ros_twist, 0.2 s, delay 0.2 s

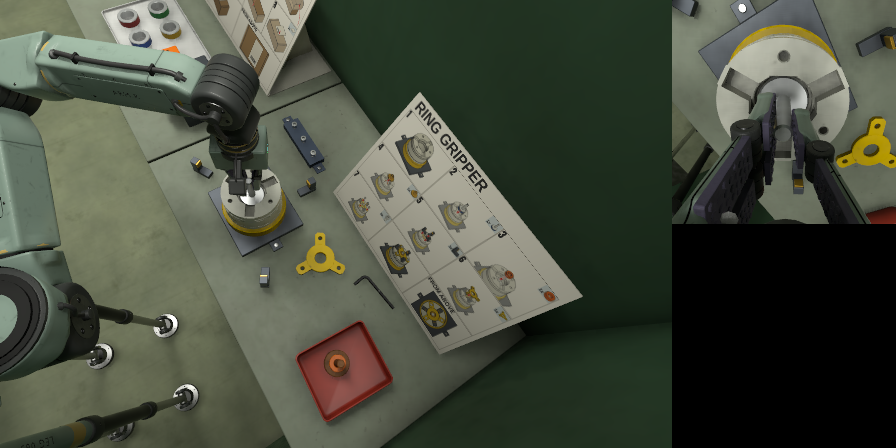R 582 135 137, 0 0 -100, 92 -39 0, 12. Base. Camera 537 -190 760, 24 27 -93, 90 -42 11

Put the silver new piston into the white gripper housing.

twist: {linear: {x: 0.000, y: 0.001, z: -0.027}, angular: {x: 0.00, y: 0.00, z: 0.00}}
gripper: {position: 0.000}
cmd_vel: {linear: {x: 0.000, y: 0.000}, angular: {z: 0.00}}
